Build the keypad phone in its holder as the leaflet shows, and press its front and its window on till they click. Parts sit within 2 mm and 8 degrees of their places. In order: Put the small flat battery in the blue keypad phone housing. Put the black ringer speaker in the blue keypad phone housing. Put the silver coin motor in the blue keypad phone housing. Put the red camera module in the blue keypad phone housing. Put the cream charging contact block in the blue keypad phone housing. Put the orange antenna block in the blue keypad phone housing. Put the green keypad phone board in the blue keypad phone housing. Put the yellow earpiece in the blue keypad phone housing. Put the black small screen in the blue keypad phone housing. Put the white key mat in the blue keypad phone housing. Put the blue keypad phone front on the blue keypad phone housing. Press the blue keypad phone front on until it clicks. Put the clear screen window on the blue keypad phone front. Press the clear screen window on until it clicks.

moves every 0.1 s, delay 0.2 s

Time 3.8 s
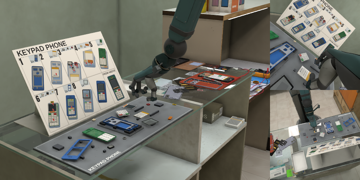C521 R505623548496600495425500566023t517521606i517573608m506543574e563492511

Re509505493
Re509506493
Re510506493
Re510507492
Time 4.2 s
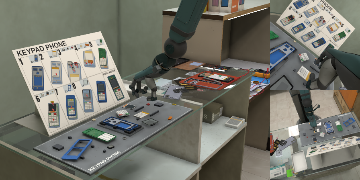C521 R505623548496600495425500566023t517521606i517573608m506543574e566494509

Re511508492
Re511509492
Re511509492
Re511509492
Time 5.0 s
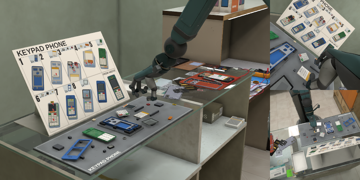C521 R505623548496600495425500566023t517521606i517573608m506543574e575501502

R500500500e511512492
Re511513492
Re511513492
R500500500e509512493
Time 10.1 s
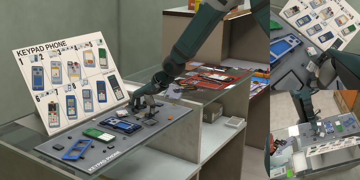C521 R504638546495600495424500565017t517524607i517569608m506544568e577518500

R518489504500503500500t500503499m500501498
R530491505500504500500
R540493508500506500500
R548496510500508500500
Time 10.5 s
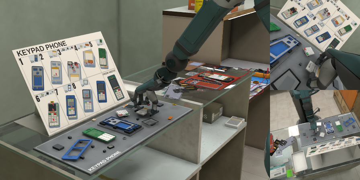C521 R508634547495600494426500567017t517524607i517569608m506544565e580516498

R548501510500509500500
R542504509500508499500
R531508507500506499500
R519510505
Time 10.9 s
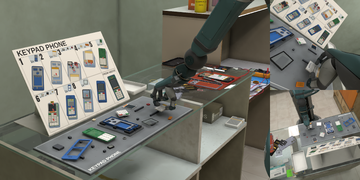C521 R525633550494600495434500575018t517524607i517568608m506545564e590511497

R510511503500502499500
R504509502
R501506501502497498500
R499502500505489494500
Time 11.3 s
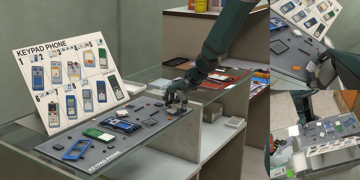C521 R534636552495600496438500579018t517524607i517568608m506545564e591511498

R499500500509482491500
R499500500512478490500
R499500499514476489500
R499500498516474489500
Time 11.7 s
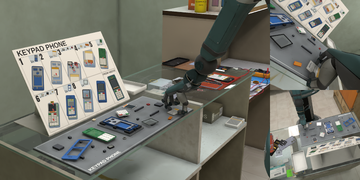C521 R535638552502600502428500570018t517524607i517568608m506545564e590511499

R499500498518473490500
R499500497520474492500
R499501497521476494500
R500501498521479495500
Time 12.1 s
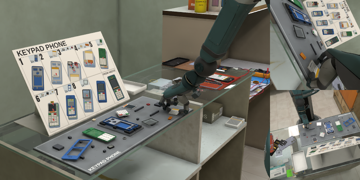C521 R535638553512595528408500539018t517524607i517568608m506545564e590511498

R500501499516485497500
R500500499508493499500
hold
Rt500502499i501497499m500500501
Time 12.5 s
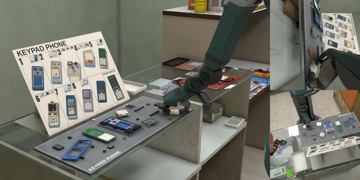C521 R534637553506583556401500511017t517524607i517568608m506545564e588512498

Rm500500502
Rt500501500i500499500m500500501
R500499500t500499500i499500500m500500499
R500497500t500498500i500502500
R500496500t499495500i499505500
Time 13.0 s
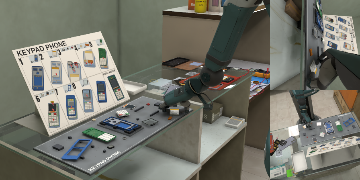C521 R534637553505582557400500509017t517524607i517568608m506545566e588512498

R500496500t498489504i498513504m500499503
R500496500m500500506
R500494501i499507503m500500506
R501491501499502501500m500500506
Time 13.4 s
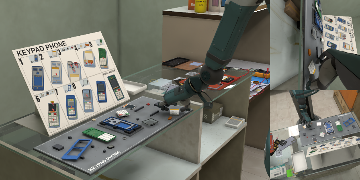C521 R534636553505582557400500509025t516519608i516574609m506544565e589511497

R501490501496506504500m500499504
R501492500492510507500
R501495501489515511500m500500502
R502497502486519514500
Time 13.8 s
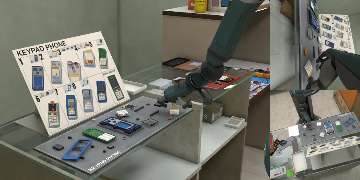C521 R534632553505584554401497515035t515512611i515581612m506543573e591510495

R503498502485522516500
R504499502484522517500
R504500501484523517500
R504500501484523517500
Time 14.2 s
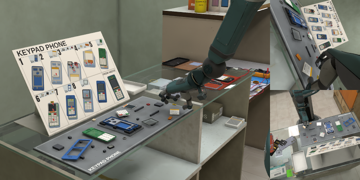C521 R535631553499594535411483543035t515512611i515581612m506544574e593509495

R504499502484523517500
R505500502485522517500
R505501501485522518500
R505501500485522518500
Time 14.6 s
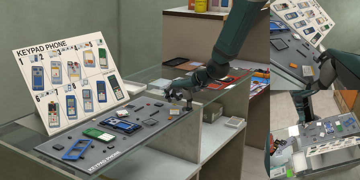C521 R536631553483597515436478573035t515512611i515581612m506544574e594509495

R505500501484522518500
R505501501485522518500
R505501500486520517500
R505501500487518516500
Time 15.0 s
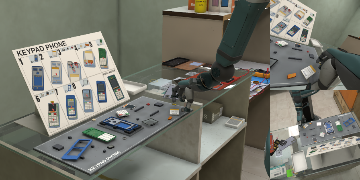C521 R537631552461592502468484593035t515512611i515581612m506544574e595509497

R504501500490514512500
R503501500493509508500
R501500500496505505500
hold
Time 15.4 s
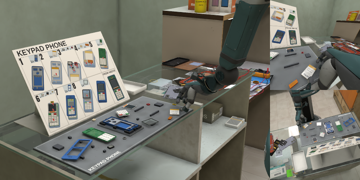C521 R538632552443582499493496600035t515512611i515581612m506544574e594510498

hold
hold
R500500501500500500500
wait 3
R499500500
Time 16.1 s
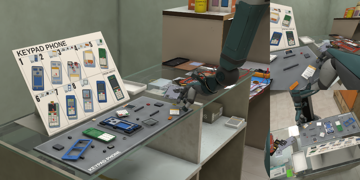C521 R538631552441581499496498600035t515512611i515581612m506544574e594510498

R496501500
R493504500499499501500
R490507499
R492510499499500501500
R494512500499500501500
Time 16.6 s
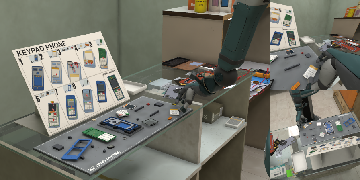C521 R536633552440580498496499600035t515512611i515581612m506544574e593511499

R497510500
R499508500
R500504500
hold
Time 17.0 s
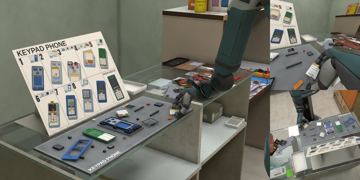C521 R534637552439580497495500600035t515512611i515581612m506544574e589514503

hold
R500503500t501505496i501495496
R500504500
hold
R500501499t499499500i499501500
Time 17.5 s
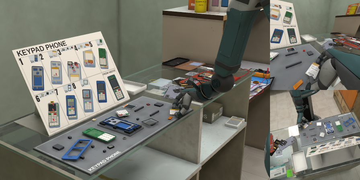C521 R534637552439579497495500600033t516513610i516580611m506544574e588514504

Rt499501500i499499500m500500499
Rt499503500i500497500m500500497
Ri500497500
Rt500504499i500496499m500500497
R500501500500499499500t500505498i500495498m500500497
R499500500501494491500m500500497
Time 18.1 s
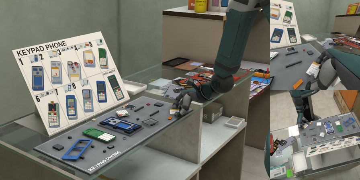C521 R534638552439579497495500600029t516517607i516577608m506544572e588515504

R499499500502487483500m500500497
R498499501504482479500i501495499m500500497
R498499501505479478500
R498499501506478479500t500503499m500500497
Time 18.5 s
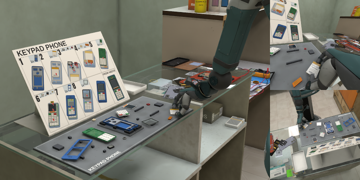C521 R534638552446584495490500599028t517518607i516577607m506544569e589513502

R498499500506478482500
R498499500507480486500
R498499500506483489500
R498496500503490494500
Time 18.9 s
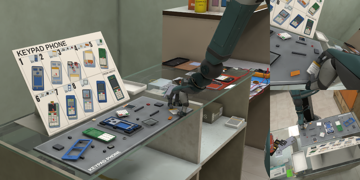C521 R535638552476597490460500592028t517518607i516577607m506544565e591512500

R499493499
R499488499500499500500
R497484498
R490483493500497500500
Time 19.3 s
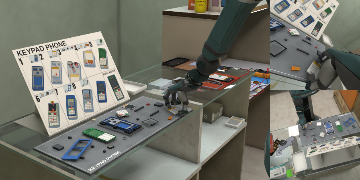C521 R535637552491599494443500582028t517518607i516577608m506544565e592511499

R482485488500495500500
R473491482500493500500
R465496477500491500500
R460499473500489500500
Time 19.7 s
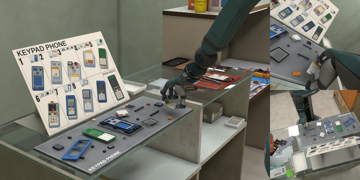C521 R531630550491599493440500580027t517518607i516577608m506544565e594509494

R458500471500489500500
R458500471499490501500
R458500471499490501500
R459500470500490500500
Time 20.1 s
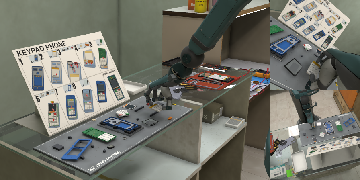C521 R516629540493599492429500570027t517518607i516577608m506544565e589510492

R459501470500490500500
R462502473500492501500
R468505477500493501500
R477505483500495501500
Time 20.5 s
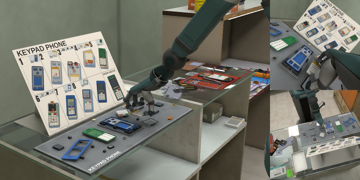C521 R499629528494599491419501559027t517518607i516577608m506544565e581513490

R485503488500497500500
R493501494
hold
R500500499500500501500
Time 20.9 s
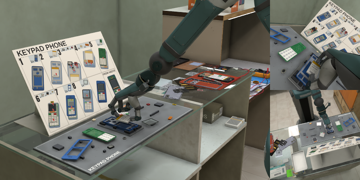C521 R489631521495599490415500553027t517518607i516577608m506544565e575516489

hold
hold
hold
hold
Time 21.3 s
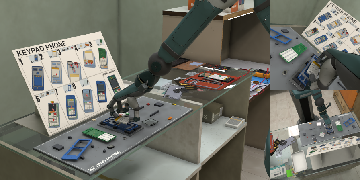C521 R488631520494599490415500553027t517518607i516577608m506544565e574516489

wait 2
R500502500499501500500
R500504500498502501500
R500507500498503501500
R500509500
R500508500499501500500
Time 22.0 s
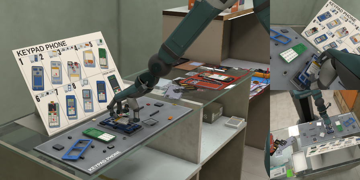C521 R488632520493599489416500554027t517518607i516577608m506544565e574516489

R500506500
R501503500
R501501499
hold
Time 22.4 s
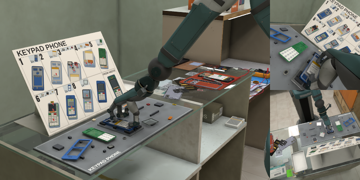C521 R488635520493599488417501556027t517518607i516577608m506544565e572518490

R500500499
R499500499
hold
Rt499503499m500501500
hold
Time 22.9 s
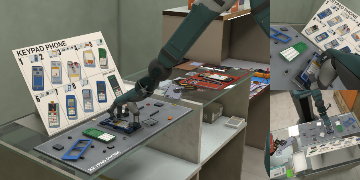C521 R488635520493599488417501556027t517518607i516577608m506544565e572518490

hold
Rt499502500i500497500
R500501500t501500500i500499500m500499500
Rt500498501i500502502
Rt500497501i500503503
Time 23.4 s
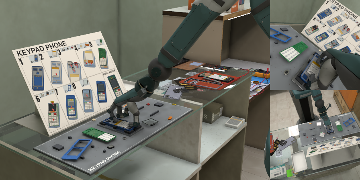C521 R488635520493599488417501556028t516518607i516577608m506545565e572518490

Ri499503503
R500501500500500500500
R500502500i499503502
Ri500504502
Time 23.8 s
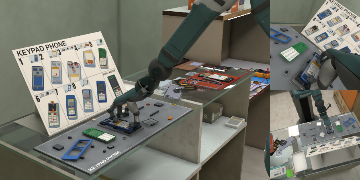C521 R488635520492599488417500556030t516515608i516578609m506544565e572518490

hold
R500501500i499504502
R500499500i499504502
R500497500i499505501
R500492501
R501487502499501500500t500499501i500500499m500500501
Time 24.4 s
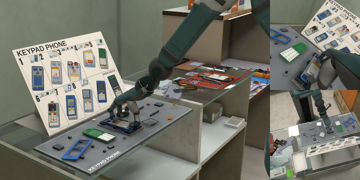C521 R488635520492599488417500556032t516515608i515580611m506544565e572517490

R503485504499503501500i500497498m500500505
R504487506499504501500t499499501m500500506
R504491507499504501500i500498499m500500506
R503495506i500499500m500500505
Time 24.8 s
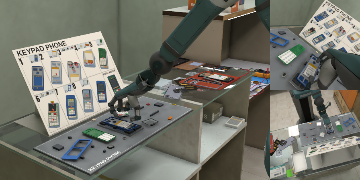C521 R489629521491599487418500558033t516514609i515581610m506543568e575516489

R502498504499502500500
Rm500500502
hold
hold
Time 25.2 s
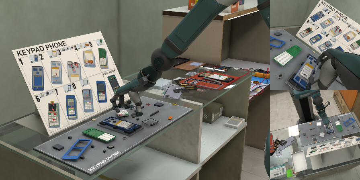C521 R490628523490599487420500560033t515514609i515580610m506543573e577514489

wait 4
Rt502512497i502488498
R499500499500500501500
R498500497
R498501496500500502500t500498499i500499499
R498504496t499498500i500498499m500500499
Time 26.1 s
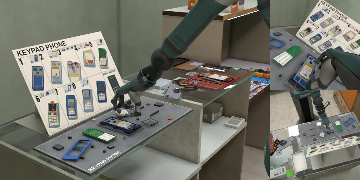C521 R490628523490599486421500561020t517522607i517571608m506543574e577514489

R498507496500500502500t500499500i500499500m500500501
R498510497t500503500
R499512498t501500500m500500501
R499512499t500502499i500497499m500500498
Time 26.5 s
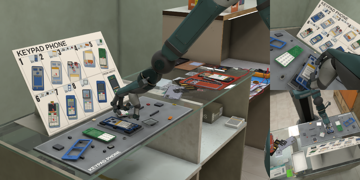C521 R489629521488598486421499561018t516522606i517568607m506543574e576515489

R499509500t500502500i500499500m500500499
R500508500t500502500i500498500
R501508500i500501501m500500501
Ri500501500
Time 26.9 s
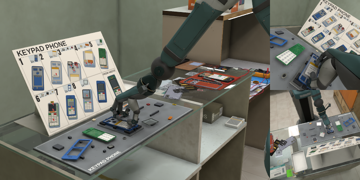C521 R488633521487598486421498561015t517524606i517567607m506543573e573517490

R500502500
Rt500500501
R499501499
hold
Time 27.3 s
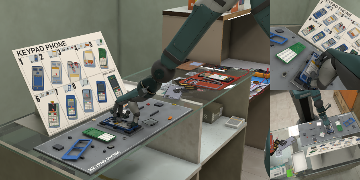C521 R488635521487598486421498561014t517526606i517567608m506543574e572518491

R498501499t500500501
hold
R498501500
R500501500t501500501
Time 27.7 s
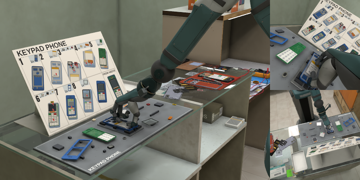C521 R488635521487598486421498561014t517526606i517567608m506543574e572518490

R502501499
R502502500
R500503501
R500506501
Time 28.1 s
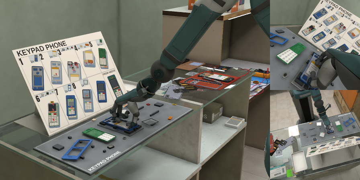C521 R488635520487598486421498561013t517527606i517567608m506543574e572518490

R500510500
R500510500t500499501
R500508500
R500503500
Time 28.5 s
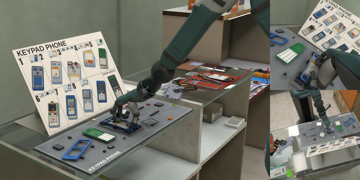C521 R488636521486598486421498561013t518527606i517567607m506543574e572518491

R500498500
R500496500t500498501i500501501
R501494501
R501490502t499500500
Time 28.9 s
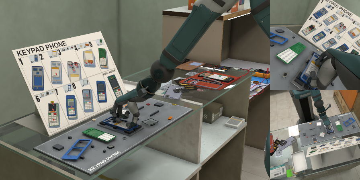C521 R488636520487598486421499561014t518527606i517567607m506543574e572518490

R502487503t500501500
R503485504500500499500
R504484505500500497500i500499500
R503486505
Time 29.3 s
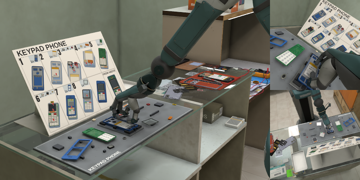C521 R488632521487598486421498561015t517526607i517568608m506543574e574516490

R502491504
R501496502
hold
hold
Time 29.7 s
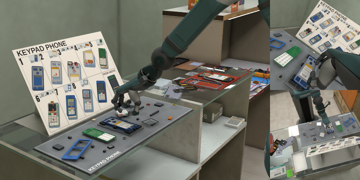C521 R490627523489598486421500561014t517526607i517567608m506543574e578514489

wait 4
R499500496500499500500t500501499i500498499
R498500490500498500500t500504498i500496498m500500497
R495500481500496501500t500501499i500499499m500501500
R492501473500495501500t500503499i500497499m500500498
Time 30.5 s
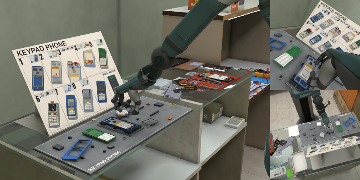C521 R490626522490599486420500560013t517527606i517566607m506543574e578514489

R490503465500493502500t500499501i500500501m500500502
R489505460500492502500t500502500i500498500m500500499
R489506457500492502500t500499501i500501501m500500502
R489507457499492503500
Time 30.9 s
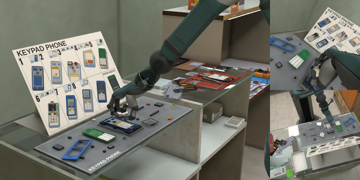C521 R487627512489598486416498555009t517529606i518564607m506543573e577514486

R490510461499493503500
R491512466499494502500
R493510475499496501500
R496507484500497501500
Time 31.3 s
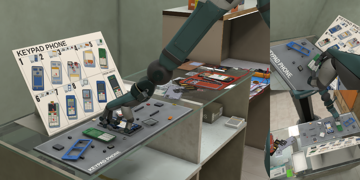C521 R482630496487598485411496545010t517529606i518565608m506543574e574515481

R498503492
hold
hold
R500500499
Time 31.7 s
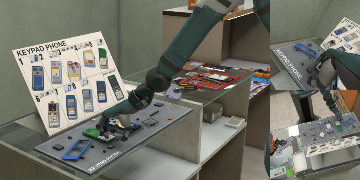C521 R480633488487598484409494541011t517529606i518565608m506543574e571516479

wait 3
R500500500500500500500
R499500498
R499503496
R498506495
R499509496500500500500
